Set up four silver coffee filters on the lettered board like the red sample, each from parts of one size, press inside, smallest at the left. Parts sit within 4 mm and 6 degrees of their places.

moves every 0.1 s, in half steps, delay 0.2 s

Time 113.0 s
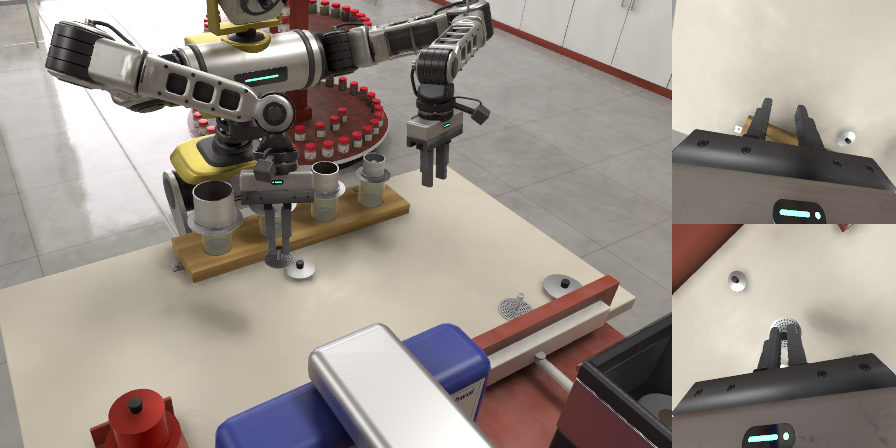C536 R487643440506593462401500486010e413575459 L558647484512598488430500428033e575591558

R525480601502494500500 L552536437493500493500
R525484603500494500500 L550538435491500493500
R525488603500494500500 L550538435491500493500
R525490603502494500500 L552536437493500493500
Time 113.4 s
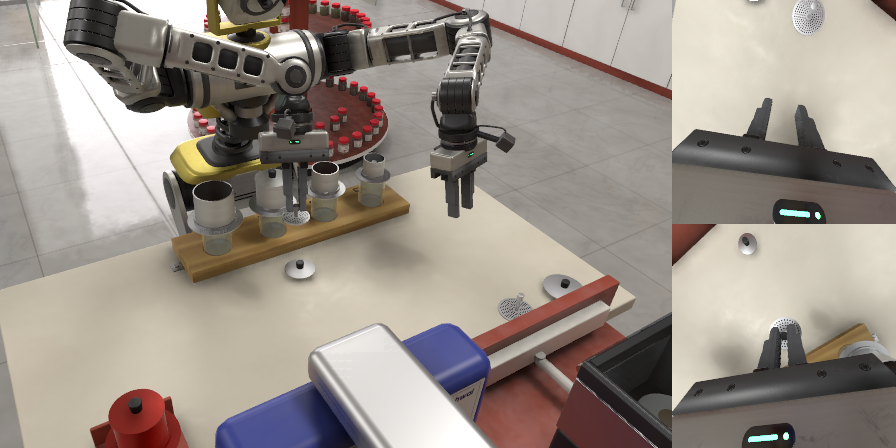C536 R491639459507593463402500482010e421568465 L568653471517597484430500428033e573595549

R525496603502494500500 L552536437493500493500
R525502603500494500500e556476543 L550534435491502493500
R523508599500494500500e558480547 L550532437491502493500
R522514592502494500500 L548528439493500493500
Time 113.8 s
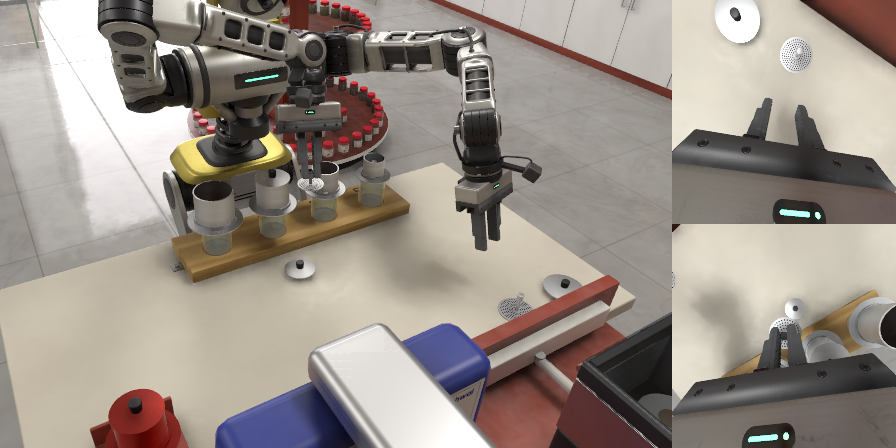C536 R497637485509593463403500477010e433562473 L581662456522595478430500429033e569601539

R520518578502496500500 L541524446495500493500
R515518561 L533516456495500493500
R508514542500498500500 L523510471495500495500
R504506517 L510504485
